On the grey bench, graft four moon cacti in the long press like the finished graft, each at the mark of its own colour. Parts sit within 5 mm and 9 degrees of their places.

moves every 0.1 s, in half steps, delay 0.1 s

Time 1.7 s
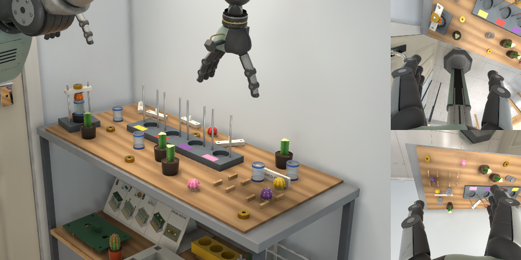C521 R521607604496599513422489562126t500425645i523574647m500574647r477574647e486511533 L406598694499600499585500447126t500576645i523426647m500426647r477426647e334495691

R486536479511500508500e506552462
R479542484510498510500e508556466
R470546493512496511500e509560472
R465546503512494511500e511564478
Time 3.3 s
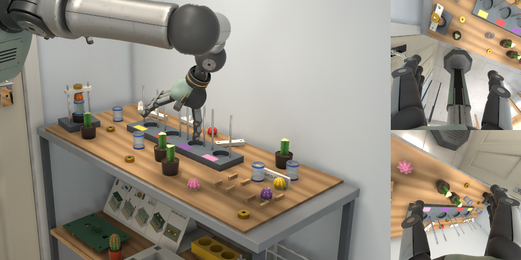C521 R483641625458585531413453514126t500425645i523574647m500574647r477574647e498558532 L406598694499600499585500447126t500576645i523426647m500426647r477426647e334495691

R442504544505466494500e521504566
R450500540504466491500e518496566
R456498532506468489500e516494562
R462496527504468488500e513484562
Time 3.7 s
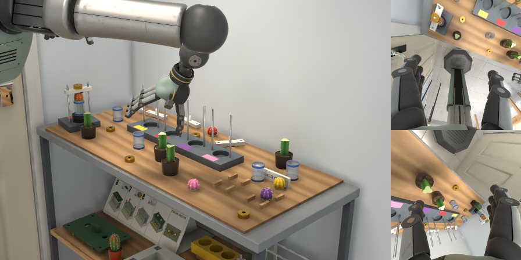C521 R471642635455586524411457489126t500425645i523574647m500574647r477574647e502560546 L406598694499600499585500447126t500576645i523426647m500426647r477426647e334495691

R472496521502470487500e511474561 L497500498
R480496517502470484500e510468560
R486494512500472483500e506464555
R491494508499474482500e502464554
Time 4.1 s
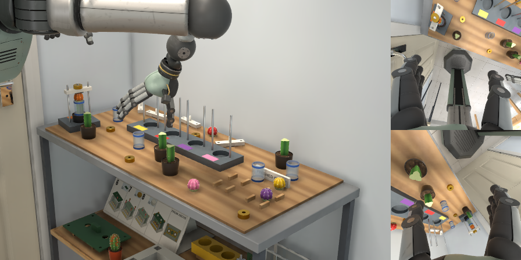C521 R465642640459590515412466467126t500425645i523574647m500574647r477574647e504555558 L406598694499600499585500447126t500576645i523426647m500426647r477426647e335495691

R499492504499476482500e498460549
R506490502497476480500e498458546
R512490501497478480500e496458542
R516490499498482483500e492458537
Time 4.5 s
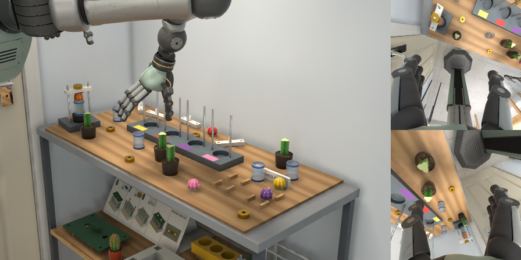C521 R466641642470595508416478450126t500425645i523574647m500574647r477574647e505546568 L406598694499600499585500447126t500576645i523426647m500426647r477426647e335495691

R520488497498484483500e492456531
R521488496496486482500e491456528
R519486494495486484500e490462530
R519486494496488485500e490466523
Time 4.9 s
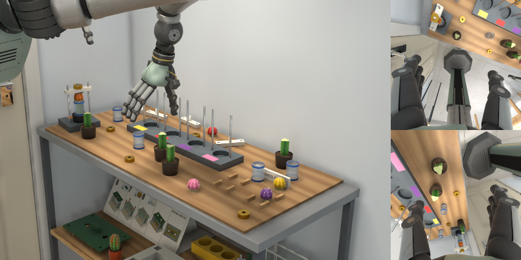C521 R471639641482598502421487440126t500425645i523574647m500574647r477574647e503537574 L406598694499600499585500447126t500576645i523426647m500426647r477426647e335495691

R521486496498490486500e491466516
R519488494497492488500e491472516
R516488495497494490500e491476516
R512490494499496492500e492480511
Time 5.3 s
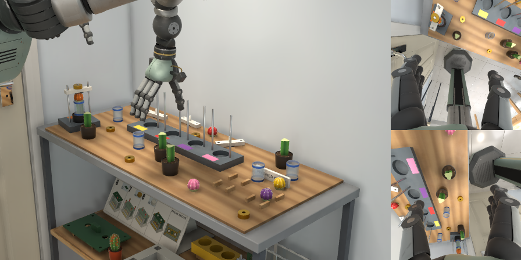C521 R476636640492600499425493434126t500425645i523574647m500574647r477574647e501530577 L406598694499600499585500447126t500576645i523426647m500426647r477426647e335495691

R510492497499496494500e494486508
R505494496498498496500e496492509
hold
R498498499
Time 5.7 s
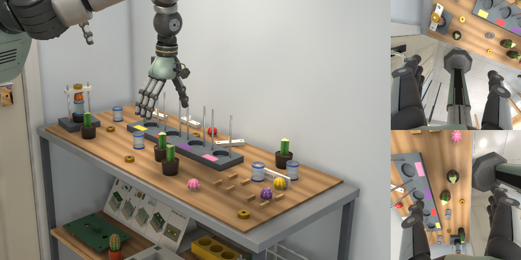C521 R479635639497600498426496432126t500425645i523574647m500574647r477574647e500526578 L406598694499600499585500447126t500576645i523426647m500426647r477426647e335495691

hold
hold
R497498498
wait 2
R494496498
hold
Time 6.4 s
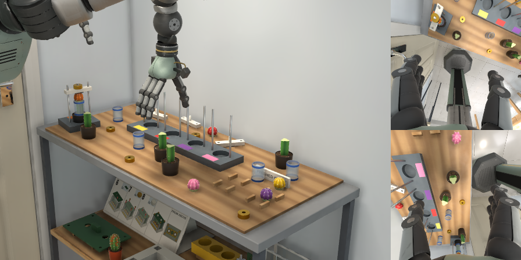C521 R479634639497600497426496433126t500425645i523574647m500574647r477574647e500526578 L406598694499600499585500447126t500576645i523426647m500426647r477426647e335495691

hold
hold
R501502496t500503500i500497500m500497500r500497500 L495510476500488500500t500496500i500504500m500504500r500504500
R505508494t500507500i500493500m500493500r500493500e506516499 L492524451500474500500t500493500i500507500m500507500r500507500
R508514493t500509500i500491500m500491500r500491500e508522496 L487536430502456501500t500490500i500510500m500510500r500510500
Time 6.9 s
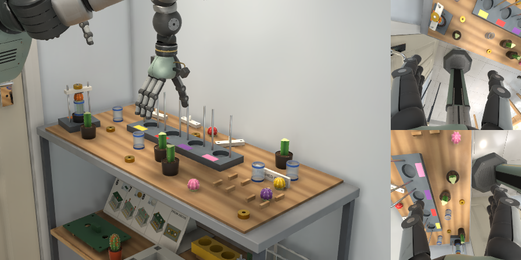C521 R479635639497600497426496432126t500425645i523573647m500573647r477573647e500526578 L405599692499600499587500450126t500575645i523427647m500427647r477427647e335496691

R508518493501498498500t500510500i500490500m500490500r500490500e507524498 L487544418500440503500t500490500i500510500m500510500r500510500
R506522495t500509500i500490500m500490500r500490500e508530499 L487544415499430502500t500491500i500510500m500510500r500510500
R506524495t500508499i500489499m500489499r500489499e510536497 L485542416499428502500t500492500i500510500m500510500r500510500
R506530495t500506499i500489499m500489499r500489499e510540497 L484544418499432502500t500494500i500511500m500511500r500511500
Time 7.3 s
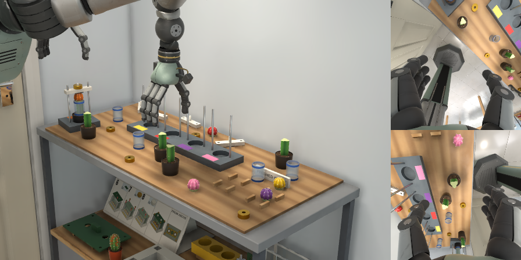C521 R481639638497600498427497432106t500437646i523560647m500560647r477560647e502532577 L403608675498600499599502489106t500563645i523440647m500440647r477440647e339500694

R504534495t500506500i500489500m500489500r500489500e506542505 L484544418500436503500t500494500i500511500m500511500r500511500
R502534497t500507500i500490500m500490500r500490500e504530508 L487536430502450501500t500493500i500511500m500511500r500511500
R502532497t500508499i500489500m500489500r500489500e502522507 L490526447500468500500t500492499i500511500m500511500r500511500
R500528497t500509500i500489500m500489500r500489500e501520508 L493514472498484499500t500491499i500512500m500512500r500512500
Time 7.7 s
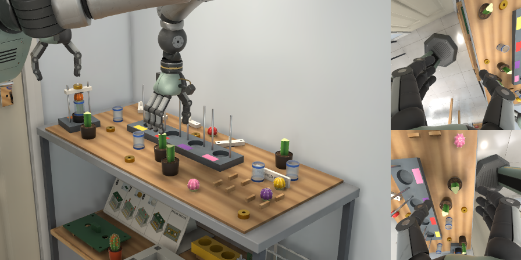C521 R483646637497600497427496432086t500443645i523547647m500547647r477547647e503540576 L401617659497600499594504534086t500556646i523453647m500453647r477453647e349506695

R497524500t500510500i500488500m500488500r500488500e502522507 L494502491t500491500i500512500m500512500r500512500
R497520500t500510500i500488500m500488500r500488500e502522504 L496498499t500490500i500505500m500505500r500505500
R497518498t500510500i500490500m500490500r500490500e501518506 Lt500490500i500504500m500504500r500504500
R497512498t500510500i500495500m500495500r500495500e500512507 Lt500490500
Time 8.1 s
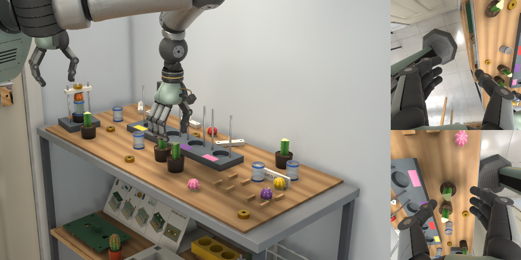C521 R483652637497600498427496432063t500454645i523534647m500534647r477534647e504544577 L400618655497600498591503541064t500547645i523465647m500465647r477465647e350508695

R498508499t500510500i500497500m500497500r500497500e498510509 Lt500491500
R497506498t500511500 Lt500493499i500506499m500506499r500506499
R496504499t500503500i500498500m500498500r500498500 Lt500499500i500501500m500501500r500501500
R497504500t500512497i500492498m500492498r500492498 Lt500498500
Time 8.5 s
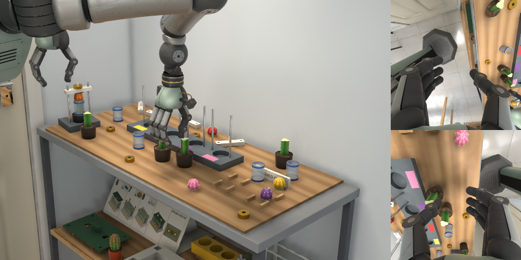C521 R483655637498600498427497432046t500465645i523528647m500528647r477528647e504546577 L400618655497600498591504540051t500536645i523468647m500468647r477468647e350508695

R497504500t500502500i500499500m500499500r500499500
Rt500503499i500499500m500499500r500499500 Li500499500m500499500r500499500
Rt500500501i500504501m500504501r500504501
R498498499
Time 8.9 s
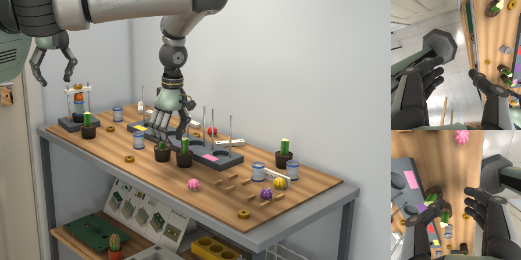C521 R483656637498600498427497432038t500470645i523526646m500526646r477526646e504547578 L400618655497600498591503540049t500535645i523468647m500468647r477468647e350508695

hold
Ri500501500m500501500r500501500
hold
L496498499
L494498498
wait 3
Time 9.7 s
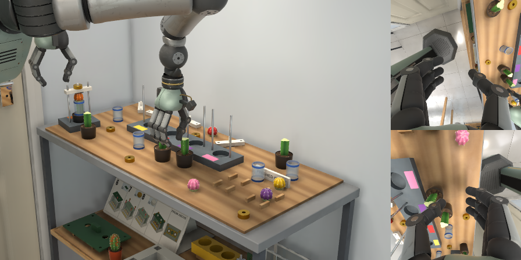C521 R483656637498600498427497432039t500471645i523528646m500528646r477528646e504547577 L400618655497600498591503540049t500535645i523468647m500468647r477468647e350507695

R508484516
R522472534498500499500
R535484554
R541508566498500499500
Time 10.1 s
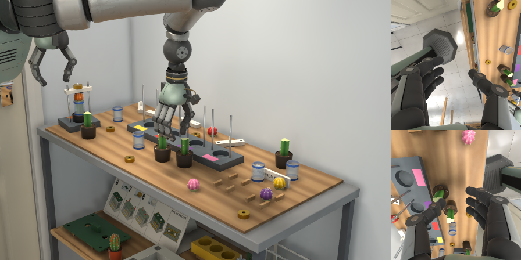C521 R487653642498600497427497432039t500471645i523528646m500528646r477528646e503545580 L400618655497600498591503540049t500535645i523468647m500468647r477468647e350507695

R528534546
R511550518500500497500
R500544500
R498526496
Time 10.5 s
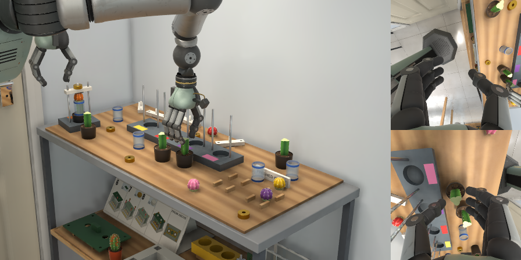C521 R493661650499600496427496432039t500471645i523528646m500528646r477528646e502549590 L400618655497600498591504540049t500535645i523468647m500468647r477468647e350507695

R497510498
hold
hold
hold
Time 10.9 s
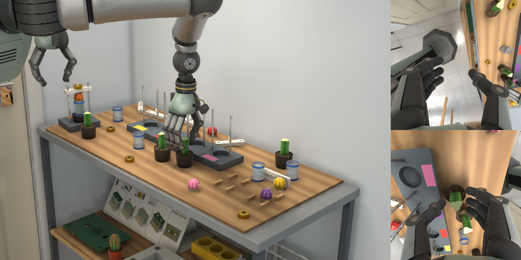C521 R493663650499600496427497432039t500471645i523528646m500528646r477528646e501551591 L400618655497600498591503540049t500535645i523468647m500468647r477468647e350507695

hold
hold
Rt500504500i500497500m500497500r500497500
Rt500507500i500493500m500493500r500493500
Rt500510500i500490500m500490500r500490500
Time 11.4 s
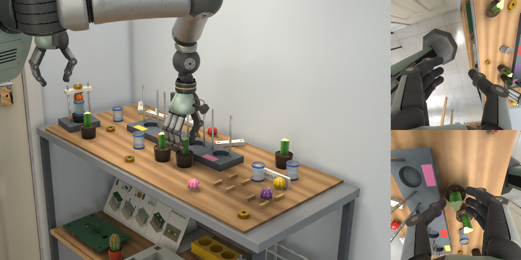C521 R493663650499600496427497432036t500472645i523526646m500526646r477526646e501551591 L400618655497600498591503540049t500535645i523468647m500468647r477468647e350507695

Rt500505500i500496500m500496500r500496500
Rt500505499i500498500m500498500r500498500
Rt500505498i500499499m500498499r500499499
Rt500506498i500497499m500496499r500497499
